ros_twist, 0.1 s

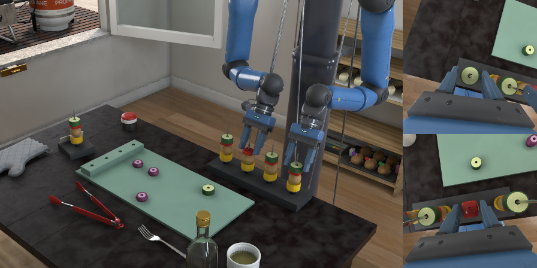R 354 -45 122, 46 -8 -88, -17 -99 0, 47. L 386 131 134, 46 -3 -88, -7 -100 0, 53. Base. Camera 1734 533 993, -77 -42 -48, -49 87 2

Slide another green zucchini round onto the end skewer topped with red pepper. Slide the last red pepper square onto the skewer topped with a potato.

right_twist: {linear: {x: 0.012, y: -0.008, z: 0.016}, angular: {x: -0.02, y: 0.00, z: -0.01}}
right_gripper: {position: 0.053}
left_twist: {linear: {x: 0.000, y: 0.001, z: 0.026}, angular: {x: 0.00, y: 0.00, z: 0.00}}
left_gripper: {position: 0.053}
cmd_vel: {linear: {x: 0.000, y: 0.000}, angular: {z: 0.00}}
